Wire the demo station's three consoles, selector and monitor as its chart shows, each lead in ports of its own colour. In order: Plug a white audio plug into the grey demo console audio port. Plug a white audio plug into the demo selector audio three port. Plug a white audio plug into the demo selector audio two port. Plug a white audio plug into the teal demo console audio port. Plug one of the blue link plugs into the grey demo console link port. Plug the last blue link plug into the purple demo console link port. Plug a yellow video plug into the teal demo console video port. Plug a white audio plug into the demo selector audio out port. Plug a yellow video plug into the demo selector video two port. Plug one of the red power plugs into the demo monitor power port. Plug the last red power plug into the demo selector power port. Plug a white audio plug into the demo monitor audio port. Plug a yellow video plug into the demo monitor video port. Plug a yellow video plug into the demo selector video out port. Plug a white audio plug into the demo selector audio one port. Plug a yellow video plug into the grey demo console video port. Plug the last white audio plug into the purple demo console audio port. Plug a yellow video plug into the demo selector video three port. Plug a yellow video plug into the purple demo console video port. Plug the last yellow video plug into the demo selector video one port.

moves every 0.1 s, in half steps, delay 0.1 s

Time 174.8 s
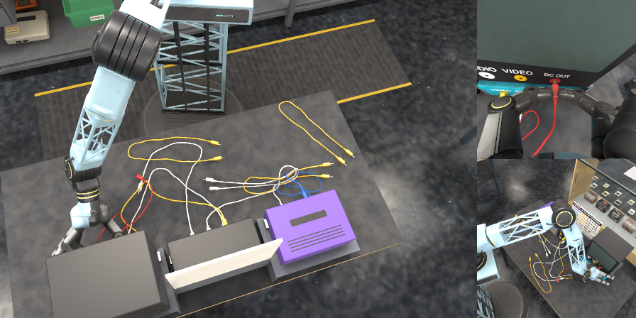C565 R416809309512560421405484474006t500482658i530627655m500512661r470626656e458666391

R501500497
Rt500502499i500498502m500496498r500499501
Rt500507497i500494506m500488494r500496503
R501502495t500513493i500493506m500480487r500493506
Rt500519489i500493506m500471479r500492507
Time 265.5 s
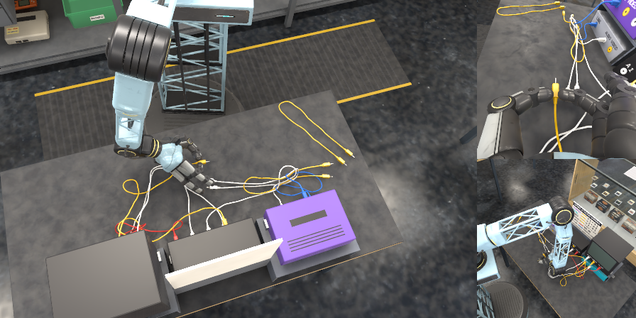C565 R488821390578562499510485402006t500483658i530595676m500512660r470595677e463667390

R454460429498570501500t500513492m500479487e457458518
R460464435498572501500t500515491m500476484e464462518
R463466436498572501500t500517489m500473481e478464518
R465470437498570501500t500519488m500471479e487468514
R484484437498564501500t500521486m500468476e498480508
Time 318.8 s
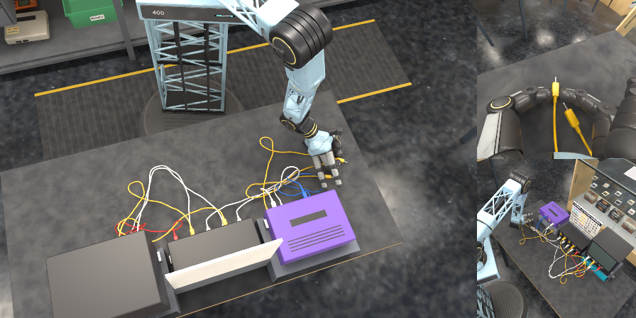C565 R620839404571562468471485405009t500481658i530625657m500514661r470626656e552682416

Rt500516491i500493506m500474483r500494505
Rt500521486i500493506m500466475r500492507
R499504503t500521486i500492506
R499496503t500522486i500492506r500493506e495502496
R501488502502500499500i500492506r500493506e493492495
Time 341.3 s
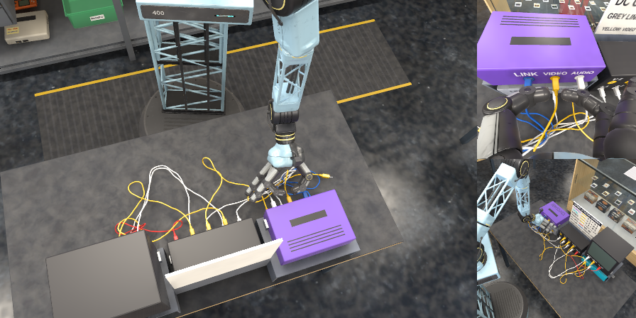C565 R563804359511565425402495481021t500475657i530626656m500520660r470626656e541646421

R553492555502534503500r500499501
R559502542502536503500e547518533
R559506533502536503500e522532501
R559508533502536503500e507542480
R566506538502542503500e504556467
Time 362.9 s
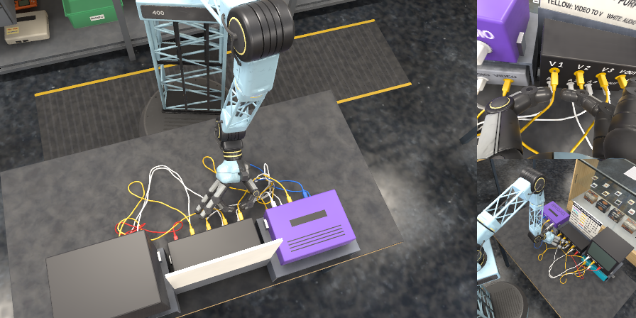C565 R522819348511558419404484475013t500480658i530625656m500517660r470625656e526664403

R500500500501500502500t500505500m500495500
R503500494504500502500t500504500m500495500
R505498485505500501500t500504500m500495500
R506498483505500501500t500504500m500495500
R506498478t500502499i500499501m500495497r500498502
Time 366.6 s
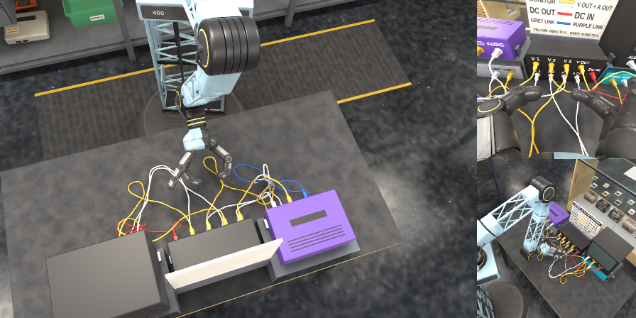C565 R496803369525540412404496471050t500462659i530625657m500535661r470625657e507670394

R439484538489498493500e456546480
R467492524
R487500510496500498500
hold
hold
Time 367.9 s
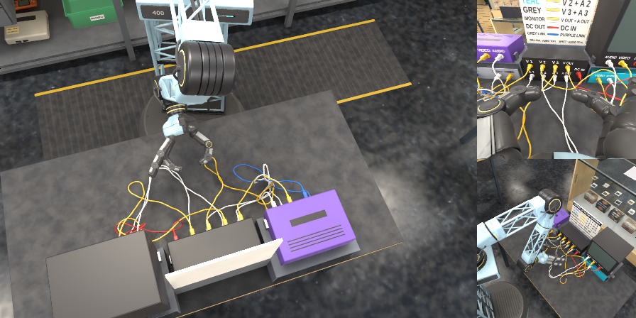C565 R483799377529531409405500470050t500462659i530625657m500535661r470625657e497681389

done
